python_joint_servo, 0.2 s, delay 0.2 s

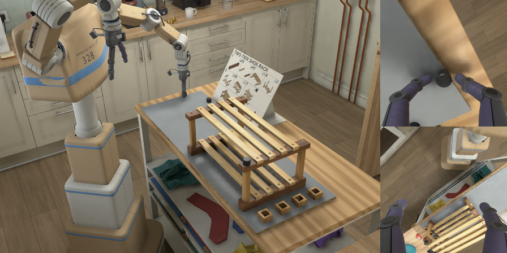R joints 144 28 -99 117 -84 50 88, 284 -199 526, 0 0 -100, 0 100 0, 126, tips 0 -74 146, 0 74 147. L joints 60 52 -112 48 -42 14 16, 331 557 32, 0 -1 -100, -18 98 -1, 40, tips 0 28 146, 0 -28 147. Torso joints 750. Base. Camera 867 -1554 1161, -20 82 -53, 98 21 -5
right.servo_j([2.518, 0.495, -1.735, 2.042, -1.460, 0.871, 1.527])
right.gripper.move(0.126)
right.move_thumb(0.000, -0.074, 0.146)
right.move_index(0.000, 0.074, 0.147)
left.servo_j([1.041, 0.906, -1.948, 0.837, -0.738, 0.237, 0.278])
left.gripper.move(0.040)
left.move_thumb(0.000, 0.028, 0.146)
left.move_index(0.000, -0.028, 0.147)
torso.move(0.750)
base.move(0.000, 0.000, 0.000)

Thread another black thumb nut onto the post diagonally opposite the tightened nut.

left.servo_j([1.038, 0.905, -1.947, 0.836, -0.734, 0.233, 0.280])
left.gripper.move(0.031)
left.move_thumb(0.000, 0.023, 0.146)
left.move_index(0.000, -0.023, 0.147)
